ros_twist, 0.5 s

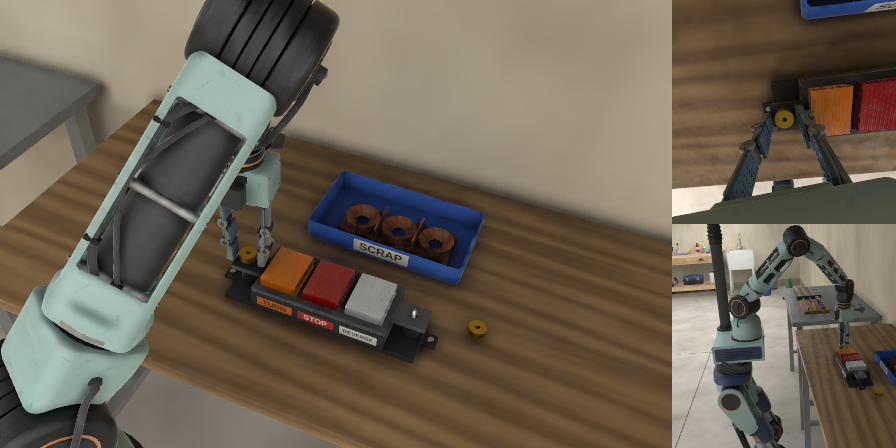R 480 54 934, 0 1 -100, 13 -99 -1, 38. Base. Camera -139 -317 1660, 69 25 -68, 38 -93 4

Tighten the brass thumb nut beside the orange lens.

twist: {linear: {x: 0.000, y: -0.001, z: 0.000}, angular: {x: 0.00, y: 0.00, z: 0.00}}
gripper: {position: 0.000}
cmd_vel: {linear: {x: 0.000, y: 0.000}, angular: {z: 0.000}}
